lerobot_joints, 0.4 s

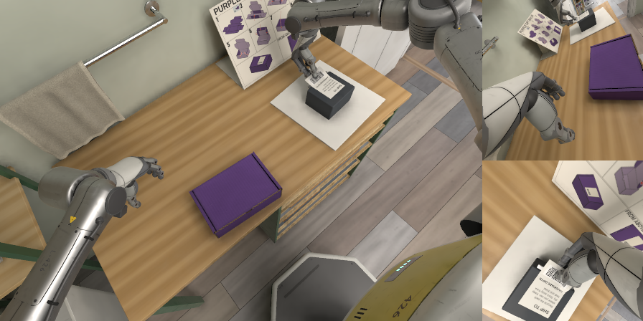R joints 78 54 -95 62 106 -76 15, 667 -419 891, -71 -6 -71, 70 6 -71, 0, tips 17 41 134, 24 55 135, 7 56 134, -11 52 131. L joints 64 69 -64 111 90 -54 -7, 633 237 975, -4 8 -100, -49 87 9, 76, tips 11 -5 134, 25 -97 136, 6 -97 135, -11 -98 131. Torso joints 733. Base. Camera 246 156 1627, 40 -22 -89, -62 -78 -9
{"right_j1.pos": 78.1, "right_j2.pos": 53.9, "right_j3.pos": -94.5, "right_j4.pos": 61.9, "right_j5.pos": 105.8, "right_j6.pos": -76.0, "right_j7.pos": 15.2, "right_grip.pos": 0, "right_thumb_x.pos": 17.0, "right_thumb_y.pos": 41.2, "right_thumb_z.pos": 134.0, "right_index_x.pos": 24.2, "right_index_y.pos": 55.2, "right_index_z.pos": 135.0, "right_middle_x.pos": 6.5, "right_middle_y.pos": 56.3, "right_middle_z.pos": 134.1, "right_ring_x.pos": -11.0, "right_ring_y.pos": 51.6, "right_ring_z.pos": 131.4, "left_j1.pos": 63.8, "left_j2.pos": 68.8, "left_j3.pos": -64.0, "left_j4.pos": 110.6, "left_j5.pos": 90.4, "left_j6.pos": -54.2, "left_j7.pos": -7.5, "left_grip.pos": 73, "left_thumb_x.pos": 11.1, "left_thumb_y.pos": -4.8, "left_thumb_z.pos": 133.5, "left_index_x.pos": 24.7, "left_index_y.pos": -97.0, "left_index_z.pos": 135.7, "left_middle_x.pos": 6.4, "left_middle_y.pos": -97.2, "left_middle_z.pos": 135.5, "left_ring_x.pos": -11.1, "left_ring_y.pos": -97.6, "left_ring_z.pos": 131.5, "t1.pos": 733.4, "forward.pos": 0.0, "left.pos": 0.0, "turn_left.pos": 0.0}

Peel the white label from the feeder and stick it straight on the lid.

{"right_j1.pos": 79.0, "right_j2.pos": 56.1, "right_j3.pos": -94.5, "right_j4.pos": 65.5, "right_j5.pos": 105.6, "right_j6.pos": -76.1, "right_j7.pos": 16.8, "right_grip.pos": 0, "right_thumb_x.pos": 18.0, "right_thumb_y.pos": 57.2, "right_thumb_z.pos": 128.0, "right_index_x.pos": 22.5, "right_index_y.pos": 46.8, "right_index_z.pos": 131.5, "right_middle_x.pos": 6.5, "right_middle_y.pos": 53.3, "right_middle_z.pos": 133.1, "right_ring_x.pos": -11.0, "right_ring_y.pos": 51.4, "right_ring_z.pos": 131.4, "left_j1.pos": 63.9, "left_j2.pos": 68.8, "left_j3.pos": -63.9, "left_j4.pos": 110.7, "left_j5.pos": 90.4, "left_j6.pos": -54.2, "left_j7.pos": -7.4, "left_grip.pos": 73, "left_thumb_x.pos": 11.1, "left_thumb_y.pos": -5.0, "left_thumb_z.pos": 133.5, "left_index_x.pos": 24.7, "left_index_y.pos": -96.9, "left_index_z.pos": 135.9, "left_middle_x.pos": 6.4, "left_middle_y.pos": -97.3, "left_middle_z.pos": 135.5, "left_ring_x.pos": -11.0, "left_ring_y.pos": -97.8, "left_ring_z.pos": 131.5, "t1.pos": 733.2, "forward.pos": -0.1, "left.pos": 0.0, "turn_left.pos": 0.0}
